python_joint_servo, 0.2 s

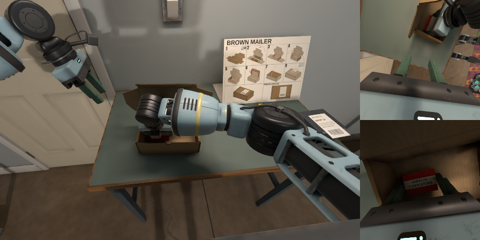R joints 100 4 -88 77 55 -84 80, 569 34 22, 33 -4 -94, -10 -99 1, 80. L joints 118 39 -79 79 103 -90 -43, 591 203 217, 2 -32 -95, -100 -9 1, 45. Torso joints 417. Base. Head -6 47. Camera 188 -8 503, 68 -7 -73, -11 -99 0
right.servo_j([1.739, 0.062, -1.528, 1.338, 0.954, -1.474, 1.399])
right.gripper.move(0.080)
left.servo_j([2.063, 0.678, -1.381, 1.373, 1.793, -1.566, -0.752])
left.gripper.move(0.045)
torso.move(0.417)
base.move(0.000, 0.000, 0.000)
head.move(-0.108, 0.820)

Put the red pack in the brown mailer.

right.servo_j([1.732, 0.063, -1.530, 1.334, 0.948, -1.466, 1.398])
right.gripper.move(0.089)
